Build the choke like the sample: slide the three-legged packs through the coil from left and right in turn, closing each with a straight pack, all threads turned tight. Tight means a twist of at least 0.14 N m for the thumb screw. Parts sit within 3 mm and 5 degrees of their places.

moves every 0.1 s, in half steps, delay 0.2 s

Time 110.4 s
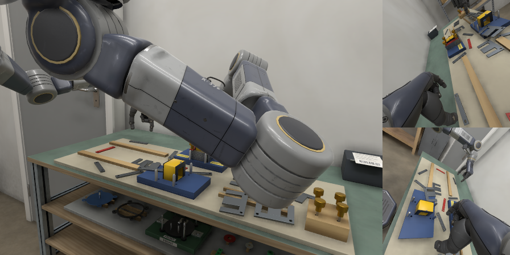C513 R508550414500600500436500577046t515505624i515588625m506544574r490540566l478539559e526525321 L449561503500600500403500523045t515494624i515412625m506457575r490460566l478461560e372520458

R414516543500446500500e505496595
R419514543502446499500e500492598
R428512536500454500500
R443510528500464500500
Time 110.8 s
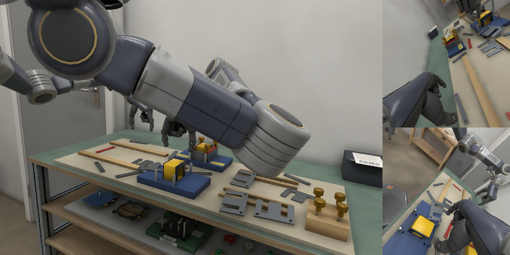C513 R489554424500600500410500544046t515505624i515588625m506544574r490540566l478539559e529524341 L449561503500600500403500523045t515494624i515412625m506457575r490460566l478461560e372520458

R462506518501476502500
R478502510501486502500
R490500503
R497500499502498499500
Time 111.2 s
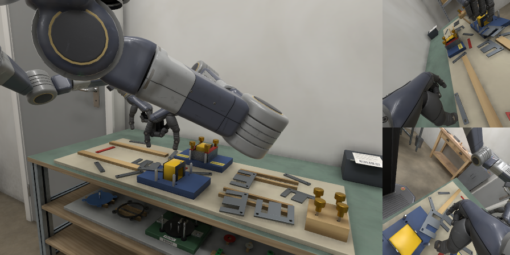C513 R478556430500600500402500520046t515505624i515588625m506544574r490540566l478539559e527523357 L449562503500600500403500523045t515494624i515412625m506457575r490460566l478461560e372520458

hold
hold
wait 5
R508498494500506500500
R518496486500512500500
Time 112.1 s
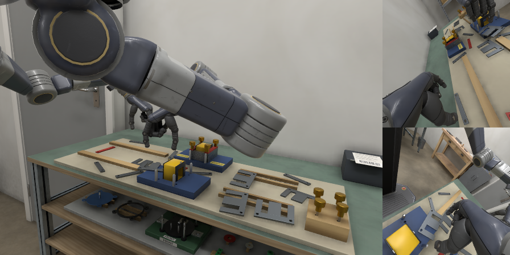C513 R478557430500600500402500518046t515505624i515588625m506544574r490540566l478539559e526523358 L449561503500600500403500523045t515494624i515412625m506457575r490460566l478461560e372520458

R532492479500522500500e510500459
R548488472500532500500e512498442
R566484463500542500500e509504423
R576484455500550500500e502508410
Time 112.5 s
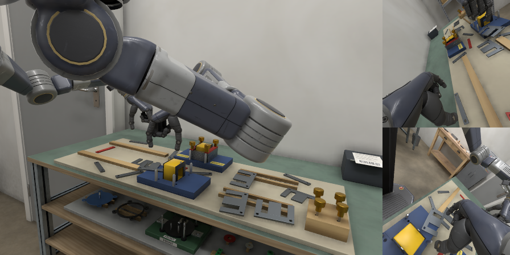C513 R482556428500600500404500528046t515505624i515588625m506544574r490540566l478539559e528523352 L449561503500600500403500523045t515494624i515412625m506457575r490460566l478461560e372520458

R581482452500554500500e495506410
R582482454500556500500e491504414
R582482454500556500500e487502421
R579482456500552500500e484500432
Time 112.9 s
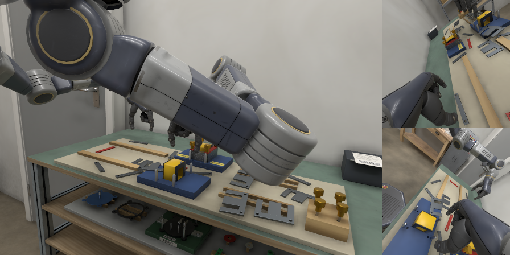C513 R498552419500600500421500561046t515505624i515588625m506544574r490540566l478539559e528524333 L449561503500600500403500523045t515494624i515412625m506457575r490460566l478461560e372520458

R568484462499544498500e485498447
R554488469499536498500e488498461
R536492479500526500500e491498475
R520494487500514500500
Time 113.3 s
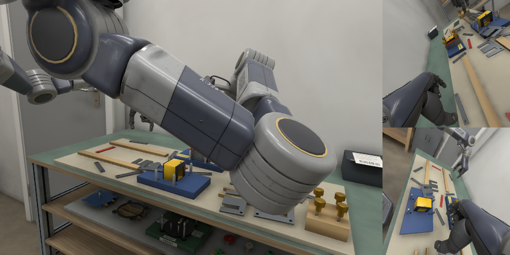C513 R516549410500600500450500587046t515505624i515588625m506544574r490540566l478539559e524525317 L449561503500600500403500523045t515494624i515412625m506457575r490460566l478461560e372520458

R508498494500506500500
hold
hold
hold
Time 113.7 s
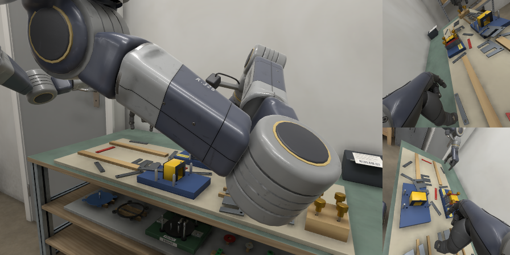C513 R522548406500600501463499593046t515505624i515588625m506544574r490540566l478539559e523525312 L449561503500600500403500523045t515494624i515412625m506457575r490460566l478461560e372520458

hold
hold
R496498500
hold
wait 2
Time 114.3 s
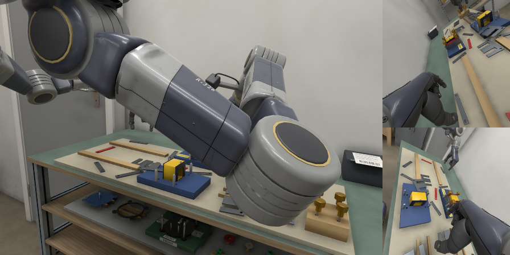C513 R521548407500600500463499593046t515505624i515588625m506544574r490540566l478539559e523525313 L449561503500600500403500523045t515494624i515412625m506457575r490460566l478461560e372520458

R489500501499496498500
R479502507499488498500
R466506516500478500500
R450508525500468500500
R432512534500458500500
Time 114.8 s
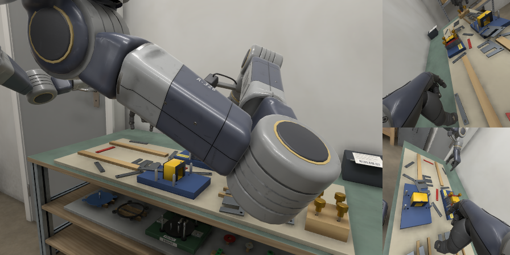C513 R519548407501600500459500591046t515505624i515588625m506544574r490540566l478539559e523525314 L449561503500600500403500523045t515494624i515412625m506457575r490460566l478461560e372520458

R420514541500450500500e521494568
R414516543500446500500e520492580
R414516543500446500500e513494588
R416514542500446500500e506496592
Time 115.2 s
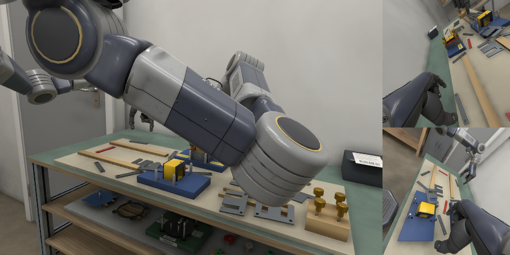C513 R505551415500600500432500574046t515505624i515588625m506544574r490540566l478539559e527525325 L449561503500600500403500523045t515494624i515412625m506457575r490460566l478461560e372520458

R418514541501448502500e499494596
R427512534501454502500e494494587
R442510527500464500500e490494571
R462506518500476500500e491496550
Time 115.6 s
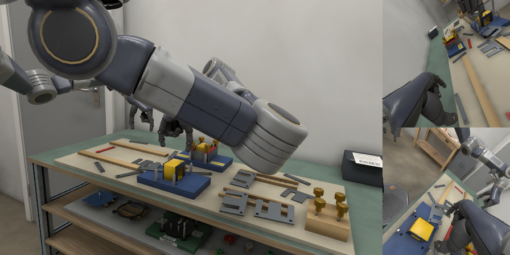C513 R487555425500600500408500540046t515505624i515588625m506544574r490540566l478539559e528523346 L449561503500600500403500523045t515494624i515412625m506457575r490460566l478461560e372520458

R478504510500486500500e494498531
R489502501503494501500e498500513
R497500499e499500503
R499498498500500500500
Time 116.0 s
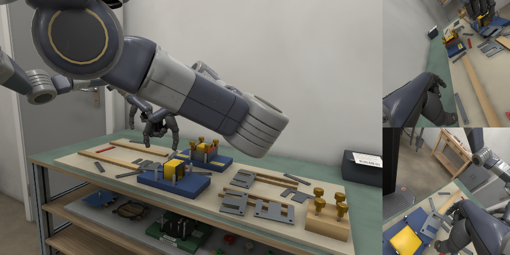C513 R478556430500600499402500520046t515505624i515588625m506544574r490540566l478539559e527522357 L449562503500600500403500523045t515494624i515412625m506457575r490460566l478461560e372520458

R499498498
R501498497
R506498494500506500500
R517496489500512500500
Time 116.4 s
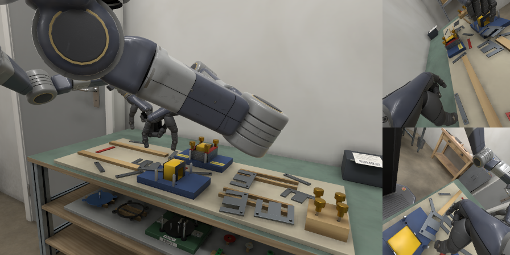C513 R477557430500600500402500519046t515505624i515588625m506544574r490540566l478539559e527522357 L449561503500600500403500523045t515494624i515412625m506457575r490460566l478461560e372520458

R533492480500522500500
R549488472500532500500
R564486463500542500500
R577484457500550500500e505502411
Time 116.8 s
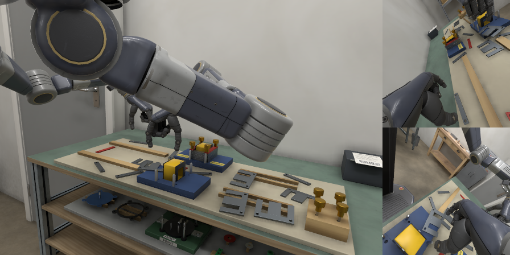C513 R481556428500600500404500528046t515505624i515588625m506544574r490540566l478539559e528523352 L449562503500600500403500523045t515494624i515412625m506457575r490460566l478461560e372520458

R582482454500554500500e499500408
R582482454500554500500e491502414
R583482456500554500500e486500423
R579482458499552498500e485500433
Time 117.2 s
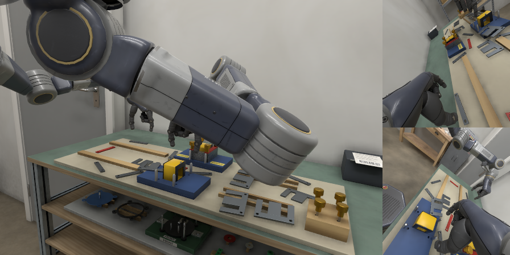C513 R498552419500600500421500561046t515505624i515588625m506544574r490540566l478539559e528524333 L449561503500600500403500523045t515494624i515412625m506457575r490460566l478461560e372520458

R568484462499546498500e485498447
R554488469500536500500e488498461
R534492479500524500500e494496476
R518494488499514498500e497498490
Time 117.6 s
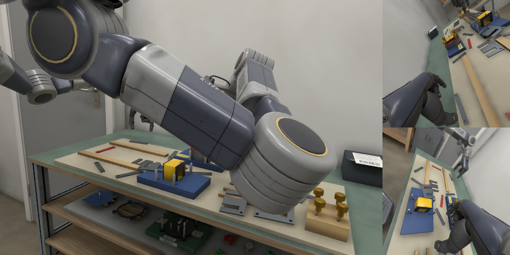C513 R516549409500600500451500587046t515505624i515588625m506544574r490540566l478539559e524525317 L449561503500600500403500523045t515494624i515412625m506457575r490460566l478461560e372520458

R508496494499506498500e499498498
hold
hold
hold
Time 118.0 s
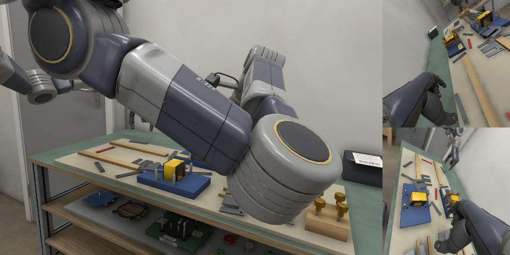C513 R521548406500600500462500593046t515505624i515588625m506544574r490540566l478539559e523524313 L449561503500600500403500523045t515494624i515412625m506457575r490460566l478461560e372520458

R490500503500496500500
R480502509500488500500
R464506517500478500500
R450510525500468500500
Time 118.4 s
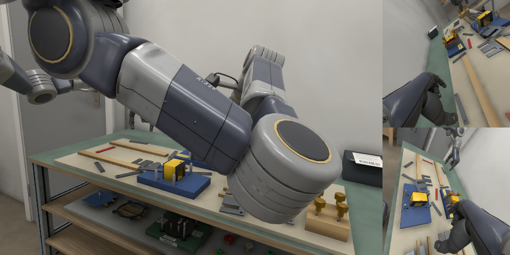C513 R520548407500600500460500592046t515505624i515588625m506544574r490540566l478539559e523524313 L449561503500600500403500523045t515494624i515412625m506457575r490460566l478461560e372520458

R432512534500458500500e517498554
R420514541500450500500e521494568
R414516543500446500500e518496581
R414516543500446500500e512498586
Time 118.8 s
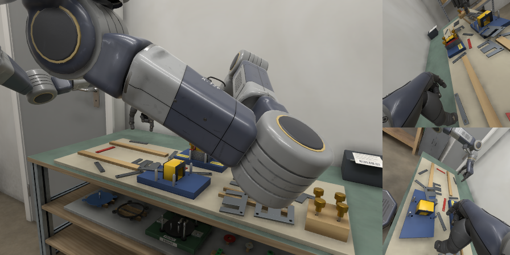C513 R508550414500600500436500577046t515505624i515588625m506544574r490540566l478539559e526525321 L449561503500600500403500523045t515494624i515412625m506457575r490460566l478461560e372520458

R416514542500446500500e506496592
R418514541502448499500e499494596
R427512534503454501500e493494585
R442510527501464502500e492492570
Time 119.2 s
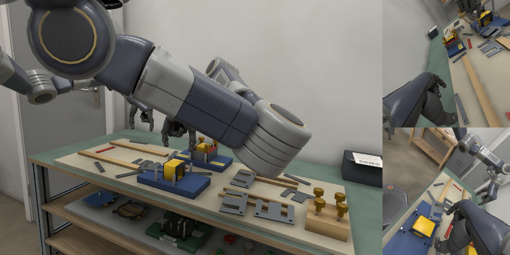C513 R489554424500600499410501544046t515505624i515588625m506544574r490540566l478539559e529524340 L449561503500600500403500523045t515494624i515412625m506457575r490460566l478461560e372520458

R462506518500476500500e492496549
R478504510500486500500e494498531
R488500504e496500514
hold
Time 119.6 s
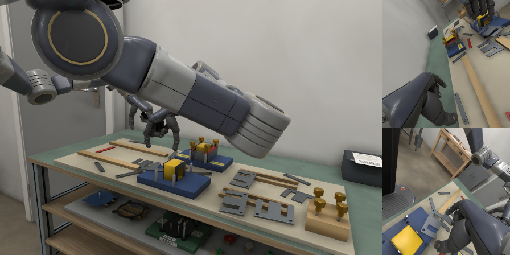C513 R478556429500600500402500521046t515505624i515588625m506544574r490540566l478539559e527522356 L449562503500600500403500523045t515494624i515412625m506457575r490460566l478461560e372520458

hold
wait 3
R501500497
hold
hold
